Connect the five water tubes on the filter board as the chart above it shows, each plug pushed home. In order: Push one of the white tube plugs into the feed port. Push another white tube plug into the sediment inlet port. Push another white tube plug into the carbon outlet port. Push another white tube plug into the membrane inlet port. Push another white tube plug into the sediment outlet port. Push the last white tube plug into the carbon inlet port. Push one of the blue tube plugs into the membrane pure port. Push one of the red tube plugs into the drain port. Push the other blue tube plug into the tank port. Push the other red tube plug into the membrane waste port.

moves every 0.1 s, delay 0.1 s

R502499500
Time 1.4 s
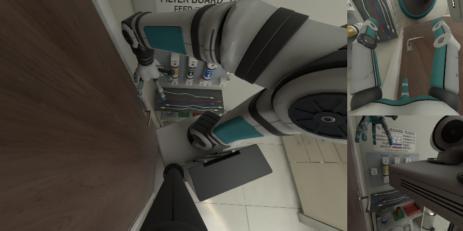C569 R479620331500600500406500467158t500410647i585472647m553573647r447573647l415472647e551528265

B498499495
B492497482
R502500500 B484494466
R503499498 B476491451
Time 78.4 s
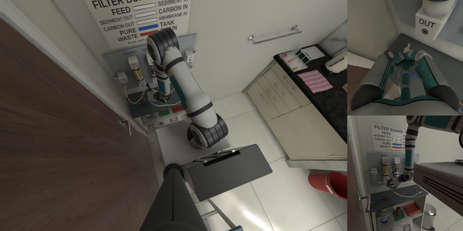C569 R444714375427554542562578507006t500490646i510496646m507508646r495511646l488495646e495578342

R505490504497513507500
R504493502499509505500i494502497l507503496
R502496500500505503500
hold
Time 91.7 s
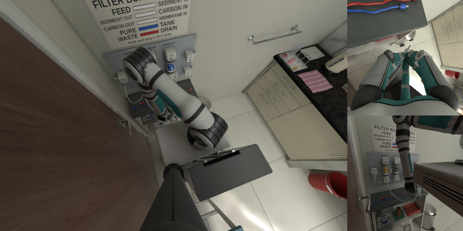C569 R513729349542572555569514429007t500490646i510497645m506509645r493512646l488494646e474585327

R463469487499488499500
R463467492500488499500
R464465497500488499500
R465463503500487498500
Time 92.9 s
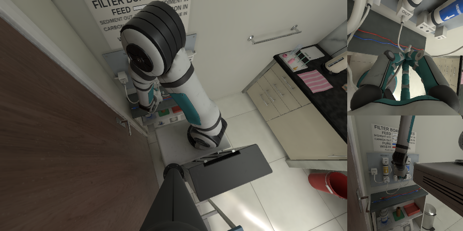C569 R475681362508571570598508481007t500489646i510497645m506509645r493512646l488494646e499541300

R497468531501489499500
R498470531501490499500
R498470530501491499500
R499471529500491499500
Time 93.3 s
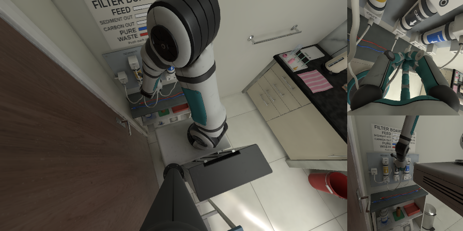C569 R472668375499570571600506496007t500489646i510497645m506509645r493512646l488494646e511535299

R499472528501491499500
R499474526501492500500
R499477523501493500500
R500484515501495500500
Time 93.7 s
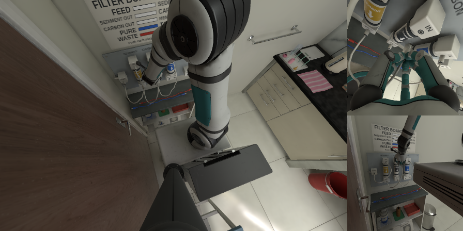C569 R471658386491570571600505507007t500489646i510497645m506509645r493512646l488494646e518533298

R501491507
R501496502500499500500
hold
hold
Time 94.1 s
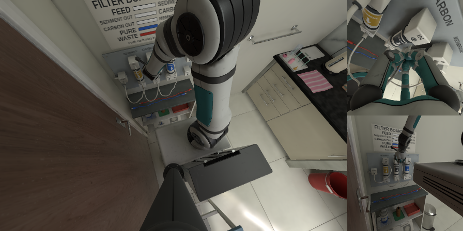C569 R471655389489570571599505511007t500489646i510497645m506509645r493512646l488494646e520532297

hold
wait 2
R499495504499497500500
R497492508499495500500
R499495509500496500500
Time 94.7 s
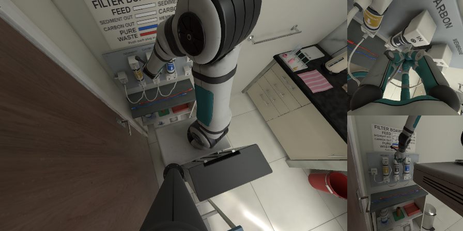C569 R470654390487570570599505513007t500489646i510497645m506509645r493511646l488494646e521532297

R500500507500498500500
R501503506
R502503504
R502502503
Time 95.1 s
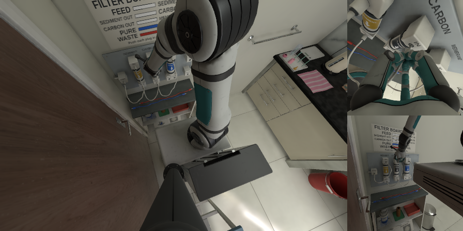C569 R469655394486570569599504516007t500489646i510497645m506509645r493511646l488494646e520532299

R502500502
R501499503501500501500
R500498504503500501500
R499498504503499501500
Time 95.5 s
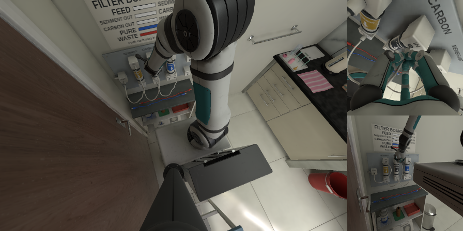C569 R469655395485569571599505516007t500489646i510497645m506509645r493511646l488494646e519533301

R498498505503499501500
R499499507
R499499507502500501500
R498497507
